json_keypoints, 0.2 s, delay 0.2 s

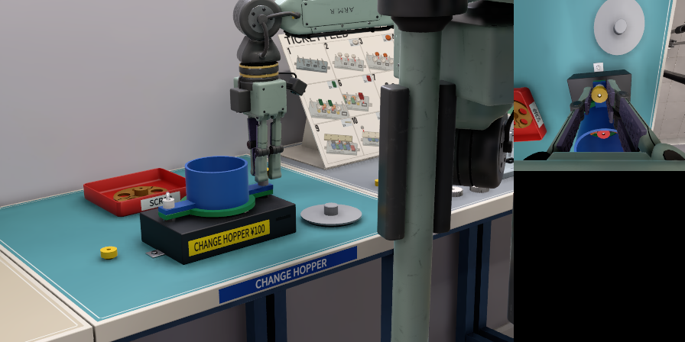R 575 150 102, 0 0 -100, -98 -18 0, 23. Base. Camera -683 594 479, 91 -31 -28, -34 -94 -3
{"arm": {"points": [574.2, 150.2, 221.8, 596.0, 153.8, 101.8, 553.3, 145.8, 101.7]}, "base": [0.0, 0.0, 0.000]}

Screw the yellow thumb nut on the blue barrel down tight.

{"arm": {"points": [574.3, 151.4, 222.7, 601.8, 155.4, 102.8, 547.2, 146.2, 102.7]}}
